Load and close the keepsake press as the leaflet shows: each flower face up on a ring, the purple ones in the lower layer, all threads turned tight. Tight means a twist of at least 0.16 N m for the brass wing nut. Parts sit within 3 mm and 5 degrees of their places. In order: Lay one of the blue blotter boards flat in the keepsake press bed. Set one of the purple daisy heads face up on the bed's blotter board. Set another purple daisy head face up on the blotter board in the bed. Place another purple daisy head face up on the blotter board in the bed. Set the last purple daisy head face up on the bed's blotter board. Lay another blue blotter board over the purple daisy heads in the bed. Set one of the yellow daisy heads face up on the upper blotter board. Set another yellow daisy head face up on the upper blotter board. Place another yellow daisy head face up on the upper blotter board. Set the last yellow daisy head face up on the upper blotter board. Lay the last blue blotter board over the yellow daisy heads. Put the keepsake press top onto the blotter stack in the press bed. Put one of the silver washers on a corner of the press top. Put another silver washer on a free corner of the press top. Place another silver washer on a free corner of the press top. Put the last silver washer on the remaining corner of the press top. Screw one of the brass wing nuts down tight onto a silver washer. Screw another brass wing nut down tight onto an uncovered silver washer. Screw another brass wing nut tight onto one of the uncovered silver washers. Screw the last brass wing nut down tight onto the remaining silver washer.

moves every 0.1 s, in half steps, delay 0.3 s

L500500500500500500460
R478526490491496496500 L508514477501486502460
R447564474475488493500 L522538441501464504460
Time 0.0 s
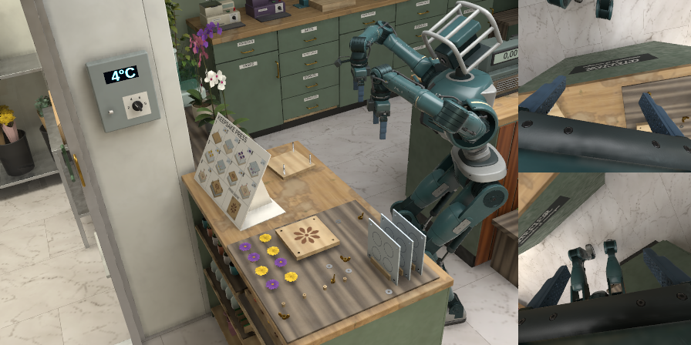C532 R586734751501600500500500600110e621690817 L592731666500600500501500400110e631688605

R425590464464484490500 L529554421503452503463
R420594463462484490500e459572495 L530556416503452503500
R421594467462484492500e462574490 L533550415502456501500
R423596466461486495500e463582486 L541544411501458498500
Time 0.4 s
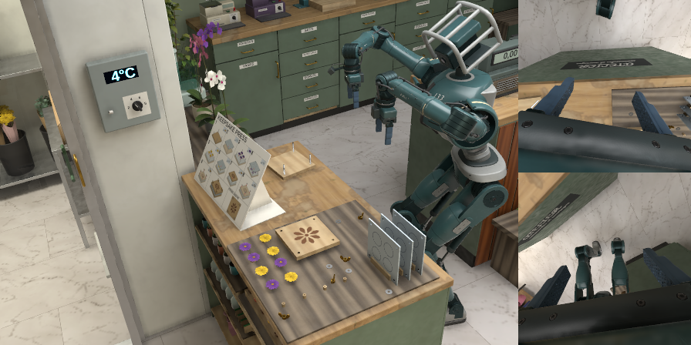C532 R578743747505599488494513599110e617695817 L595736658498600500519501402083e636692599

R426598468459486495500e468584482 L544538410499462496500
R428600469458488498500 L546532409498466494500
R448572478469492501500 L534520432498476494500
R478532490486498502500 L514508471
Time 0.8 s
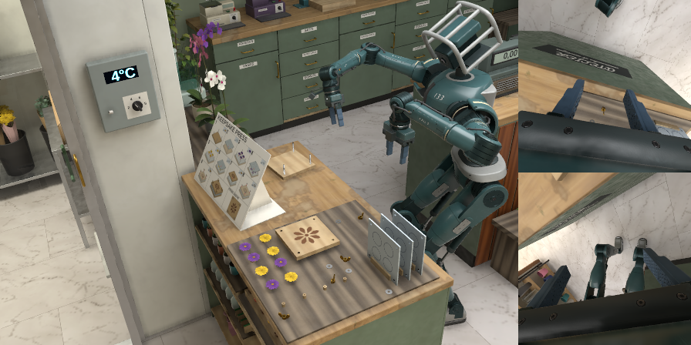C532 R561765740515591460485542590110e608712815 L603747639497600502551503414060e651707586

hold
L500498500
R498500501
hold
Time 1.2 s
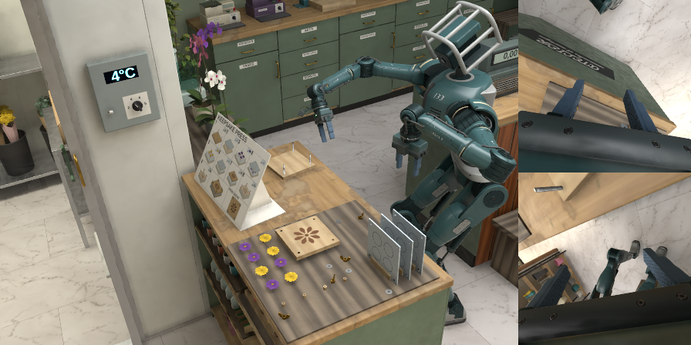C532 R553777736518582445482557580110e604726811 L609751628500600501563501422060e662720581

hold
R502492499e500492500 L500492500e499486502
R502478499e500478500 L500480500e500476500
R500466500e500466500 L500466500e498466501
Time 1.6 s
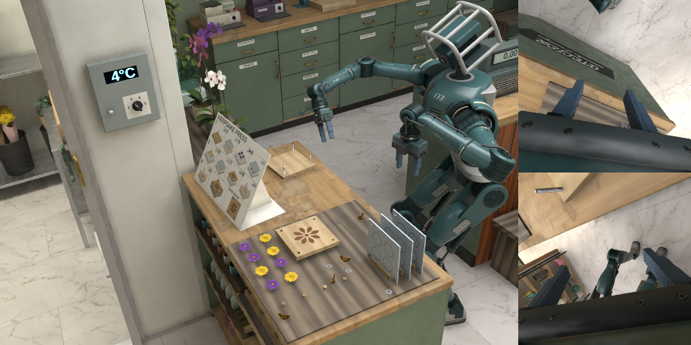C532 R553777736517582445482557580110e604726811 L609751627500600500562500422060e662720581

R500458500e499456498 L502456499e498456501
R500450500e499450498 L500448500e498450501
R500444500e500450500 L500444500e496448501
R500446500e500452500 L500448500e496452501
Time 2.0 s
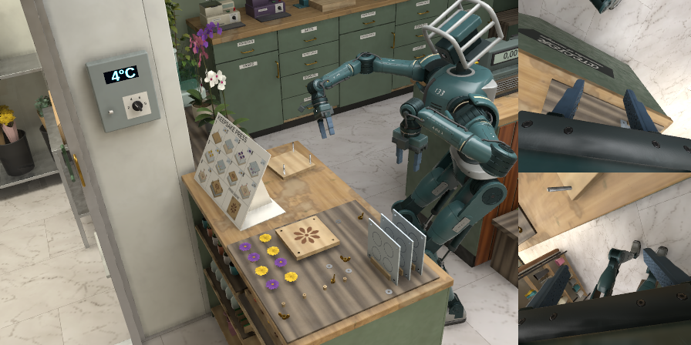C532 R553771736517582445482557580110e604722811 L609745627500600500562500422060e662715581

R500454500e500456500 L500456500e498456501
R500458500e500456500 L500458500e500456500
R500458500e500456500 L500456500e500454500
R500454500e499456498 L500456500e498454501
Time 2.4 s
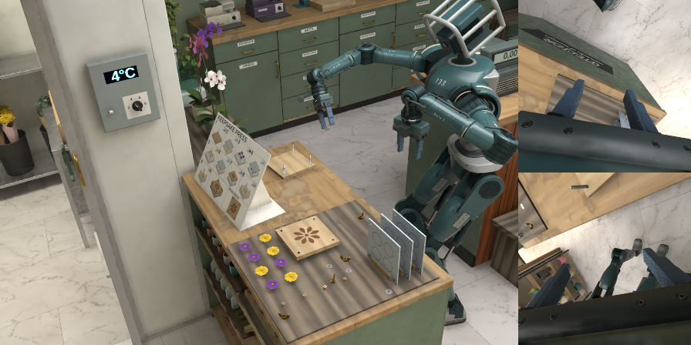C532 R553759736517582445482557580110e604711811 L609733627500600500562500422060e662704581

R500456500e499456498 L500456500e498456501
R500456500e499456498 L500456500e498454501
R500462500e499458498 L500462500e500458500
R500472500e499464498 L500474500e502464499
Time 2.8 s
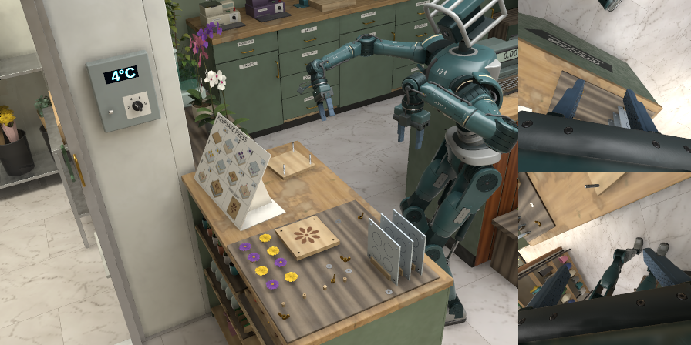C532 R553749736517582445482557580110e604701811 L609723627500600500562500422060e662694581

R500486500 L500488500
R500498500
L500498500
hold
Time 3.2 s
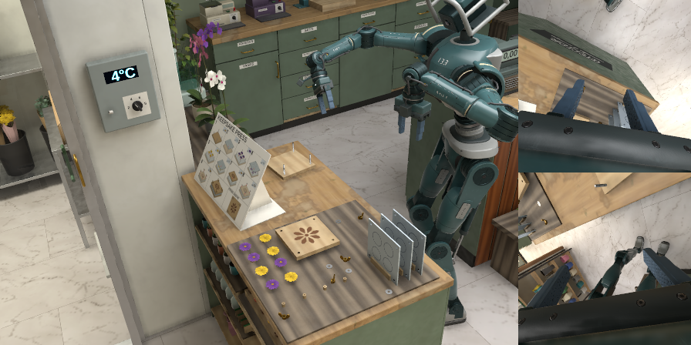C532 R553742736517582445482557580110e604691811 L609716628500600500562500422060e662685581

hold
R500498500
B500501498
B501505493
B503510487
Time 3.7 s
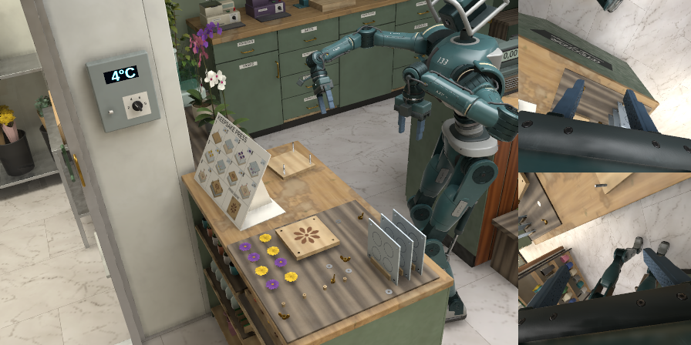C532 R553742736517582445482557580110e604691811 L609716628500600500562500422060e662685581

B504514480
B505518474
B506522469
B507526464
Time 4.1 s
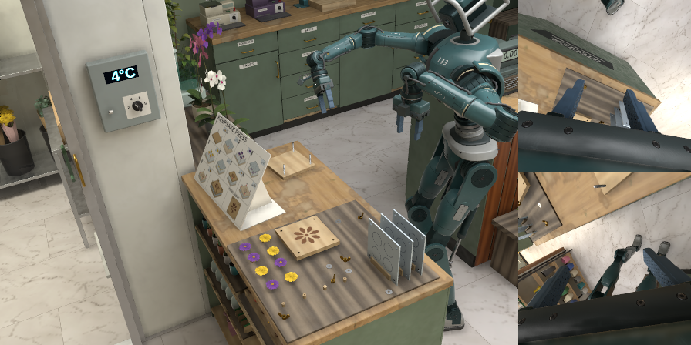C532 R553742737516582445483557580110e605691811 L607715627500600500561500420060e659685579

B508529459
B509532455
B510534452
B511535451
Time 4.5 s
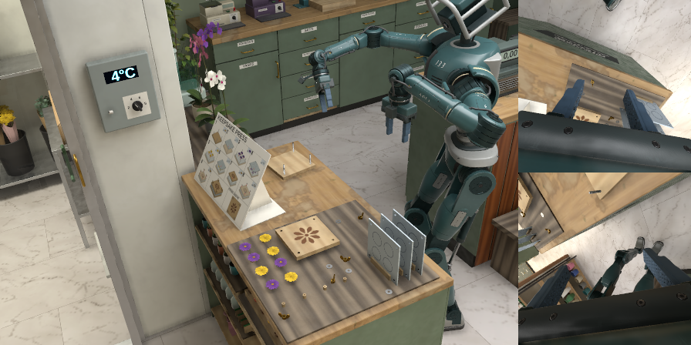C532 R553742739511582444491557581110e612691808 L596716625500600500553500415060e643685573

B511535450
B511536449
B511536449
B510535450
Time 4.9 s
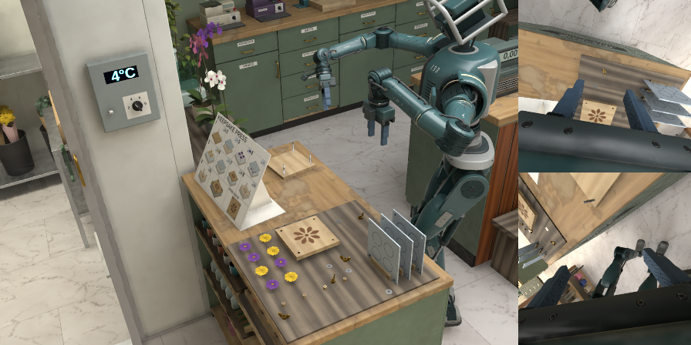C532 R553742743502582443503557582110e621691803 L579716624500600500540500408060e618685565

B509532453
B509530457
B509528460
B507525465
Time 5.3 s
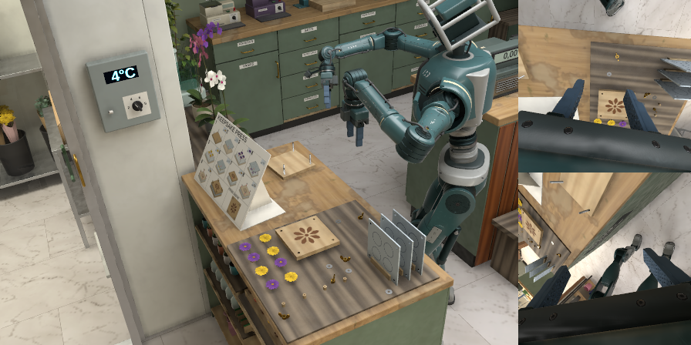C532 R553742748493582443516557580110e631691796 L561716626500600500525500403060e590685562

B506522470
B505518475
B503513481
B502508487
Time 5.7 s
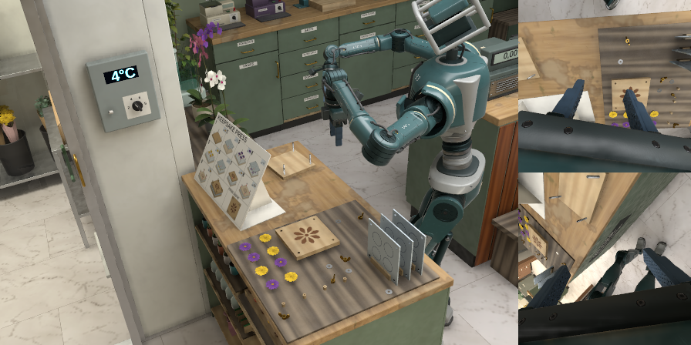C532 R554742751486582444526557578110e637691789 L546716629500600500513500401060e568685562

B501504494
hold
hold
hold
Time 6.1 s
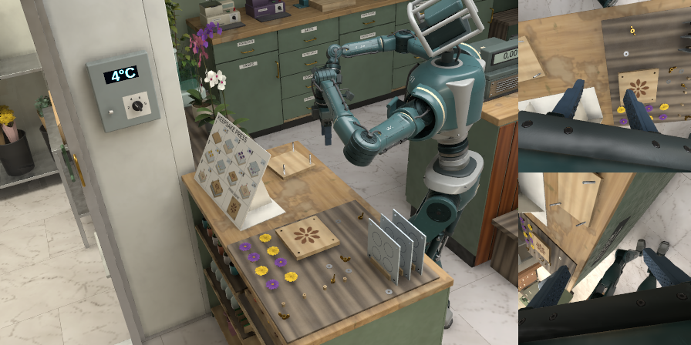C532 R555742753483582445531557576110e640691786 L540716632500600500506500400060e557685563

hold
L472548510503502516475
L445594518506504534500
L432608511507508540500
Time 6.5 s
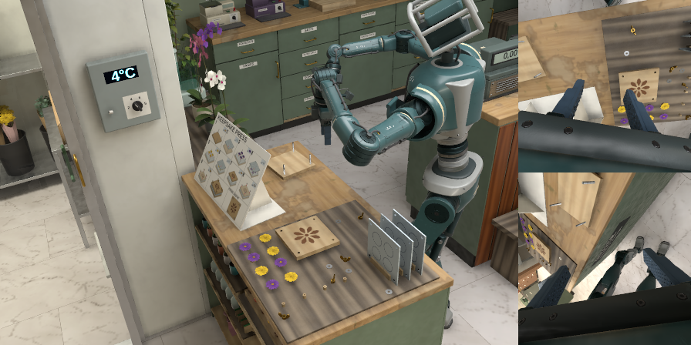C532 R556742753483582445531557576110e640691785 L540716632500600500506500400060e557685563

L427604501507510540500
L424598483506512542500
L425592466504514543500
L432584445504516541500e573540458
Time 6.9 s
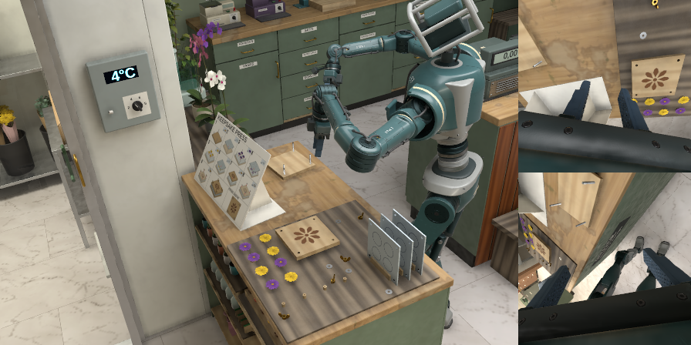C532 R556742753483582445531557576110e640691785 L530732634481598504503505400039e558691561

L439576428501516539500e583526457
L452564408494518537500e596522457
L463552396491520534500e604522463
L478540388490520530500e608514470
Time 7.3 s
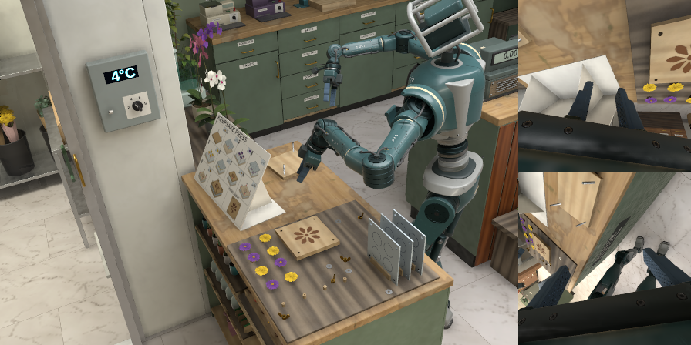C532 R556742753483582445531557576110e640691785 L514752627453588510491507401035e570700554

L492530381487520527500e606500477
L509518381483520522500
L519508380482522518500
L530498383483522513500
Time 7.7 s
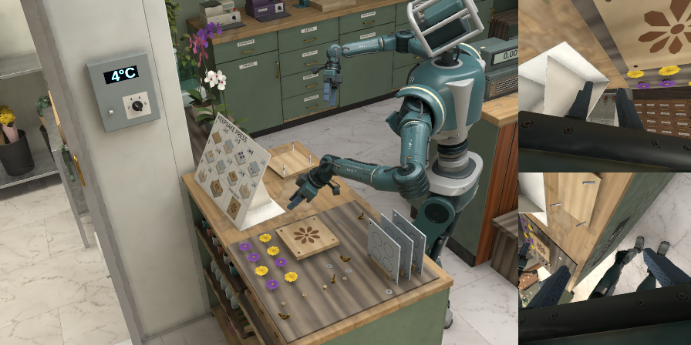C532 R556742753483582445531557576110e640691785 L505764605434574514476497403035e592704546

L541488386482522509500
L549480396483524507500
L553476410484524503500
L562470413485524498500
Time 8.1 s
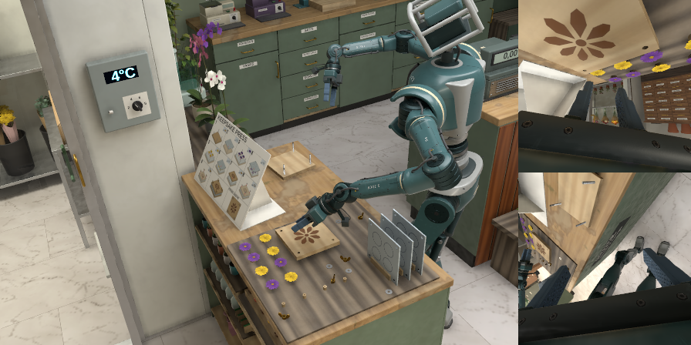C532 R556742753483582445531557576110e640691785 L510766579428567517461480410035e609693543

L573464416486526496500
L584460423487528491500
L594458431490530486500
L602456441495530483500
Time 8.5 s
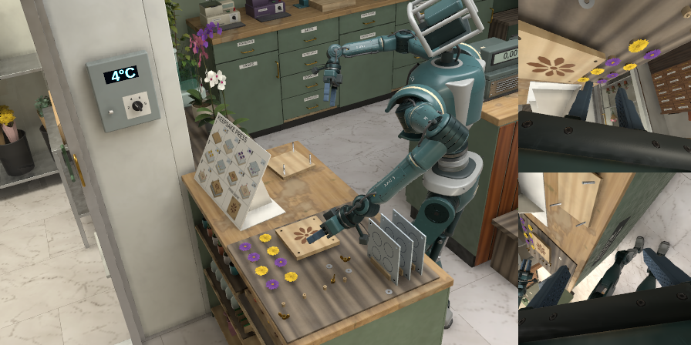C532 R556742753483582445531557576110e640691785 L522760558430568521445468422035e609666548

L606456448498528480500
L610460462502526479500
L618462469507526475500
L620466482514524471500e467486514
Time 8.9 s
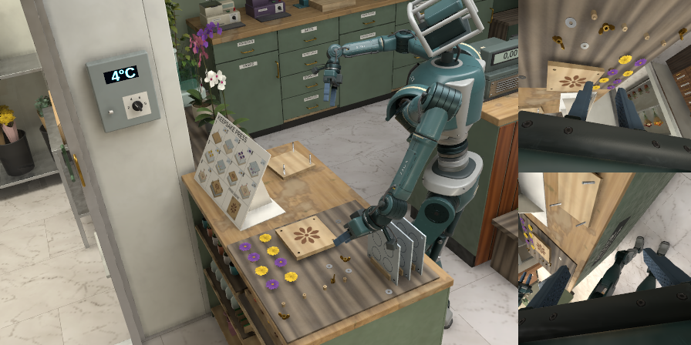C532 R556742753483582445531557576110e640691785 L542750542443576530427469439035e606649557

L617472493520520469500e459496508
L580496510517512478500
L530528523510504491500
L504532522
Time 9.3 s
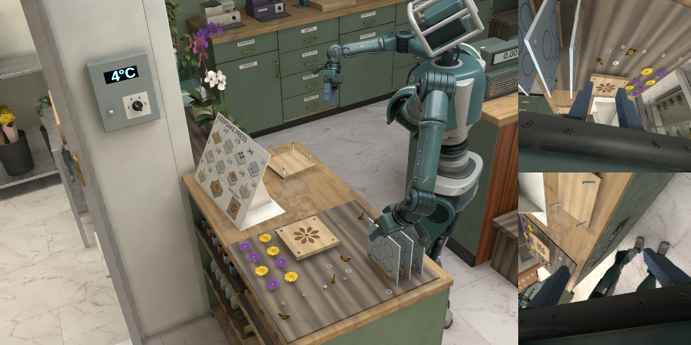C532 R556742753483582445531557576110e640691785 L568741535466583543412488454035e602643562

L498516509
hold
hold
L493512510
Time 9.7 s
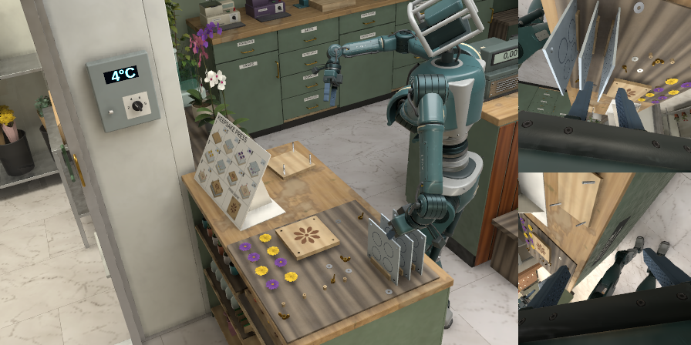C532 R556742753483582445531557576110e640691785 L578744538476582552409500458035e599645561

L483524522499502498500
L484528523
L488528522
L490530522
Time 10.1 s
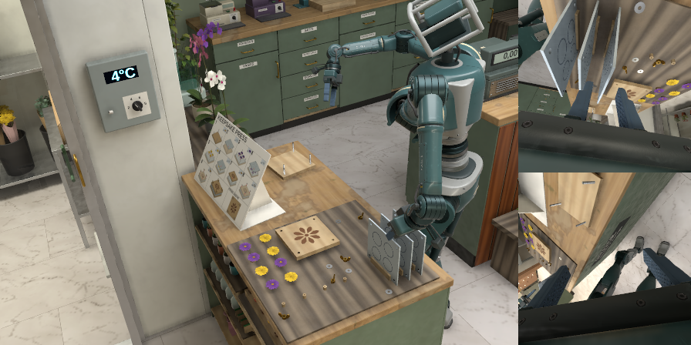C532 R556742753483582445531557576110e640691785 L577745540476582552409500458035e599645561

L491530519
L495518510
hold
L500500500
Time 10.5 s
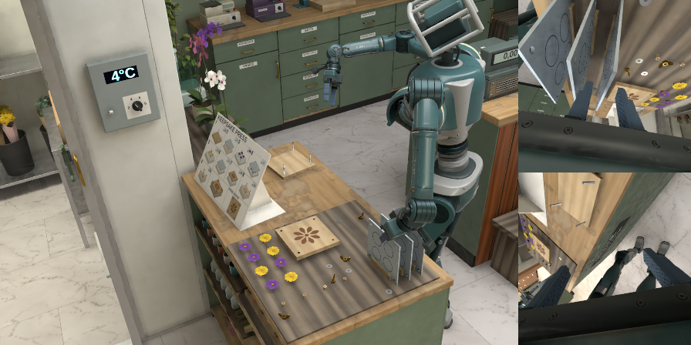C532 R556742753483582445531557576110e640691785 L574752545477583552409501459035e597647560

L500500500500500500465
hold
hold
hold
hold
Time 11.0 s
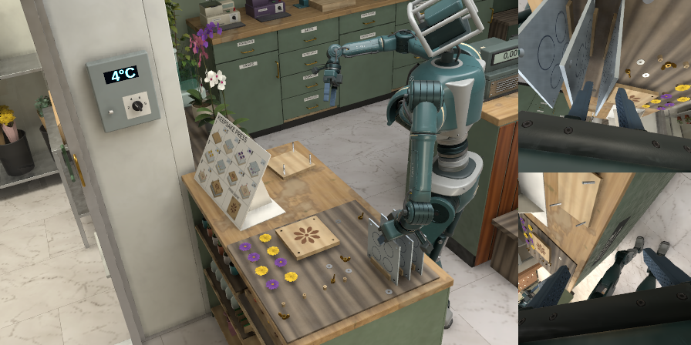C532 R556742753483582445531557576110e640691785 L574754546477583552409500459034e596648559

hold
hold
hold
L500472500
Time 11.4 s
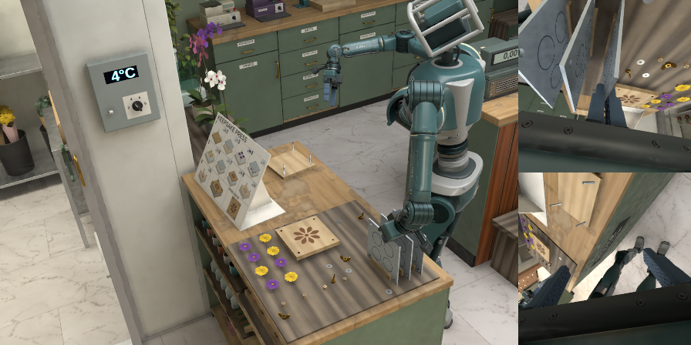C532 R556742753483582445531557576110e640691785 L574754546477583552409501459004e596648559

L495446506501502502500
L470448532506508507500
L441464561514514513500
L424476581519518513500
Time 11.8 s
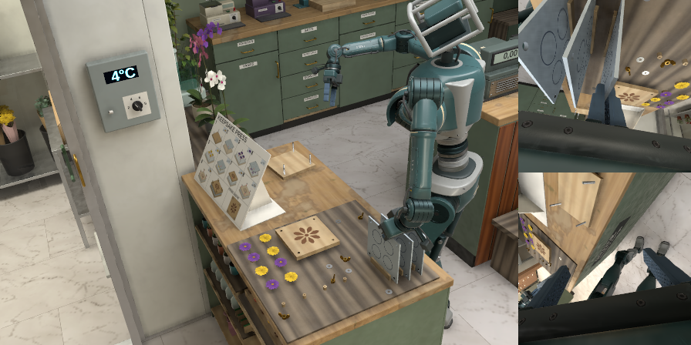C532 R555742753483582445531557576110e640691785 L573750546477583552409501459003e597646560

L418480589519520515500
L418482597518520518500
L420486598518518518500
L421488600516516518500
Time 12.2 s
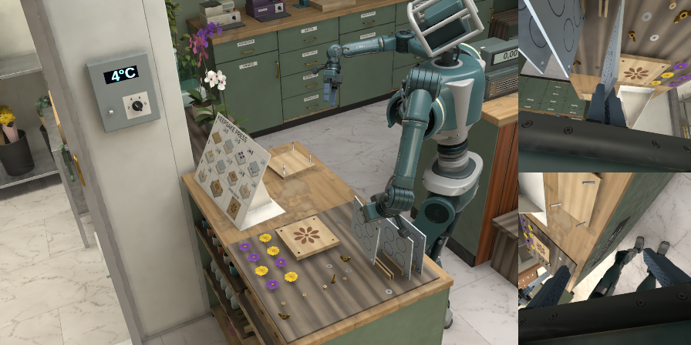C532 R556742753483582445531557576110e640691785 L560743560478575562405496470003e596642564

L425488601512514519500
L428490604511512522500
L433492607511510522500
L436494608506510521500
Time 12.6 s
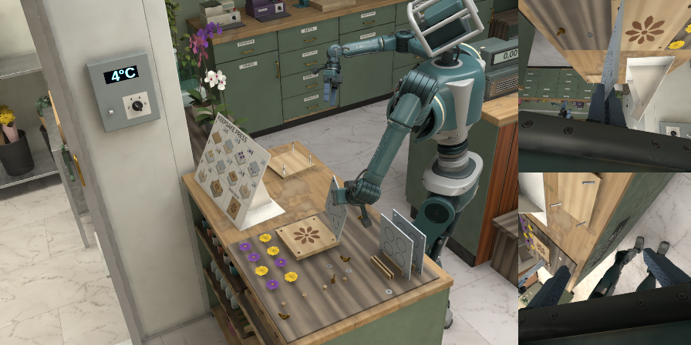C532 R556742753483582445531557576110e640691785 L542740582478564574402486483003e593644563

L440496609504508522500
L444498614503504524500
L450500615501502525500
L455502615497500524500
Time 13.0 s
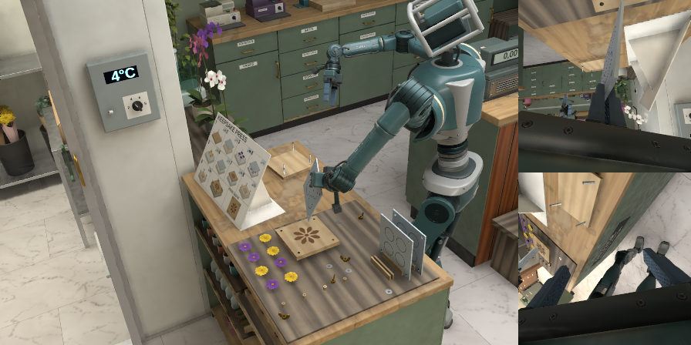C532 R556742753483582445531557576110e640691785 L528738606475556579405472491003e589649560

L460506618495500524500
L467510620493498527500
L471512621491494528500
L477516621489492528500
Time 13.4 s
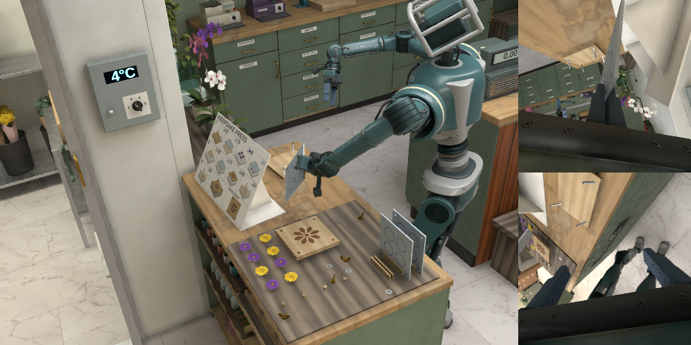C532 R556742753483582445531557576110e640691785 L517738632467551580411454493003e582659556

L484520623486492531500
L490520622482490532500
L496522622483486534500
L502526620483482534500
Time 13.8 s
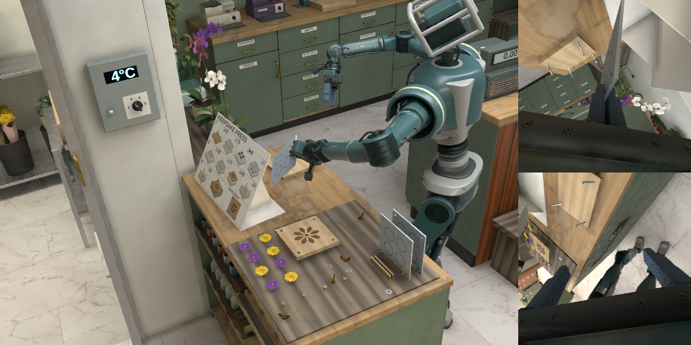C532 R556742753483582445531557576110e640691785 L511742658454548575423436493003e569682555

L510528618482480537500
L516532612480476537500
L523536606480472537500
L528536596482470537500
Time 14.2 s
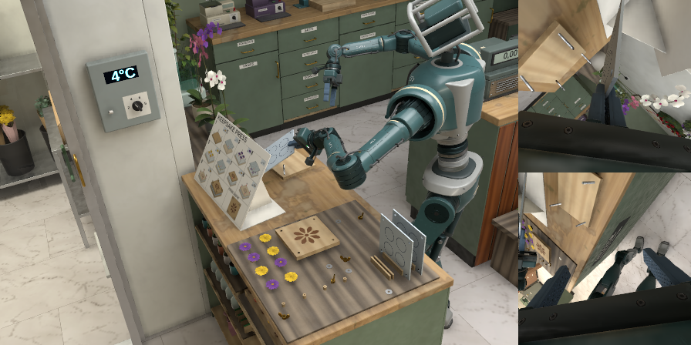C532 R556742753483582445531557576110e640691785 L510746684434542562443418495003e550711572

L533536584483470536500
L535536569487468535500
L535536556491464532500e547546630
L533536542496464528500e551534616
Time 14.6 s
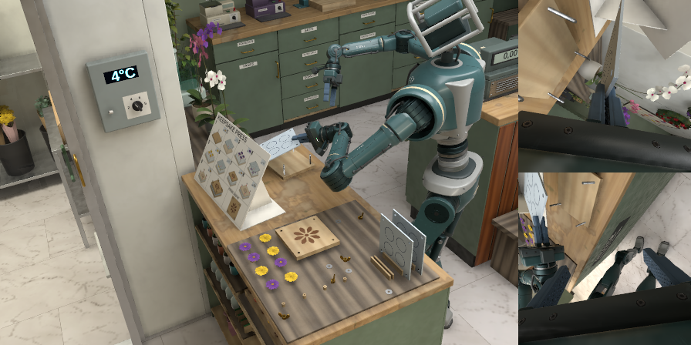C532 R556742753483582445531557576110e640691785 L514754706413529540468405497003e545736608

L529536529499466523500
L519540515500480513500
L510540507
L502526501500500500500
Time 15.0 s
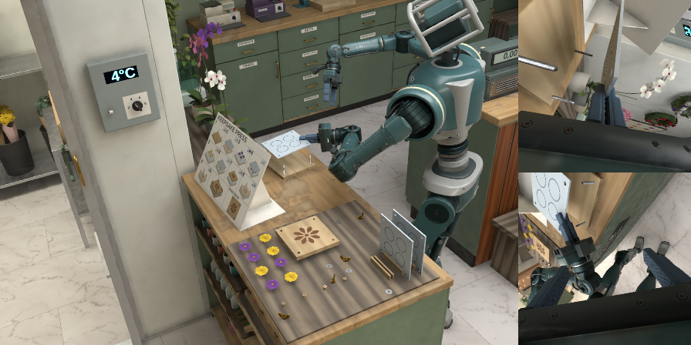C532 R556742753483582445531557576110e640691785 L521763717401509513491400497003e554748637

hold
hold
L500500500
hold
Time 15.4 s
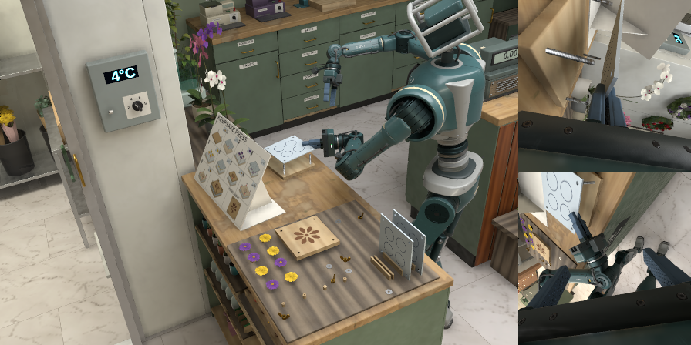C532 R556742753483582445531557576110e640691785 L523769718400505507495400497003e561751644

L499504496
L498506494
L496508495502502501500
L497508497
L499506496
L499502498
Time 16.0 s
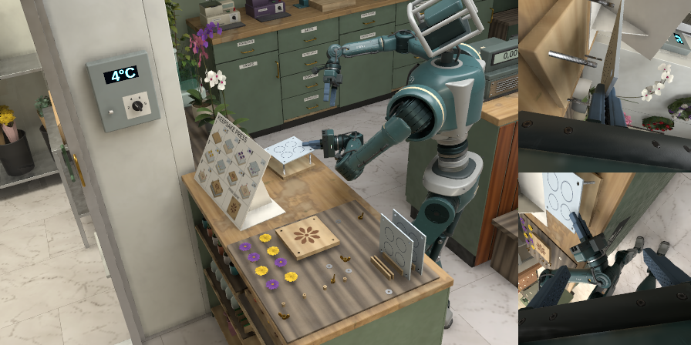C532 R556742753483582445531557576110e640691785 L523770718400505507495400497003e561751643

hold
hold
L500502500
L500506500
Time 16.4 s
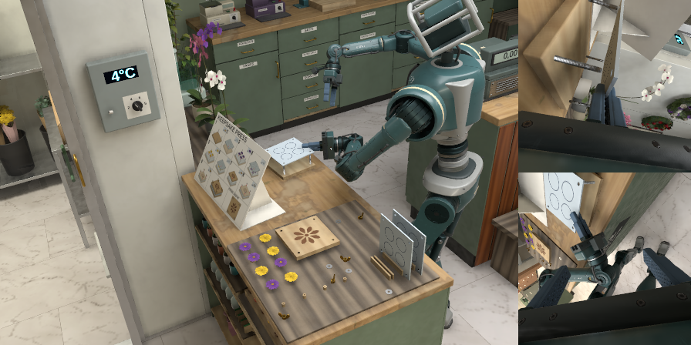C532 R556742753483582445531557576110e640691785 L523771717400505508495400496003e561752642

L500508500499500498500
L500510500
L500510500
L500510500
L500510500
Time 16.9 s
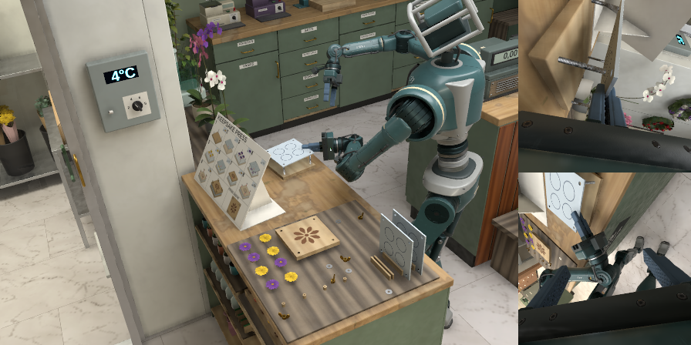C532 R556742753483582445531557576110e640691785 L522773717400505508494400496003e561752643

L501510502
L502510501
L504508499
L504506499
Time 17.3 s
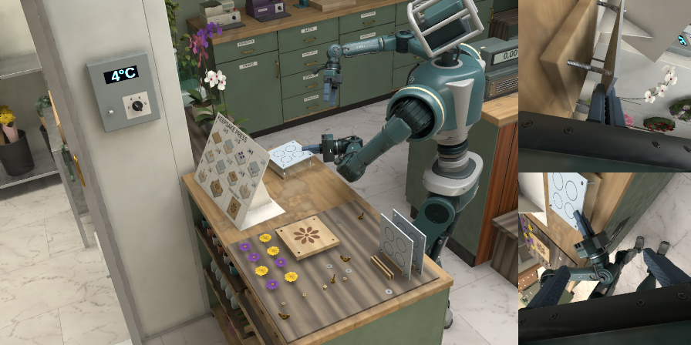C532 R556742753483582445531557576110e640691785 L522775717400506508494400496003e562752643

hold
hold
hold
L502500499500500500540
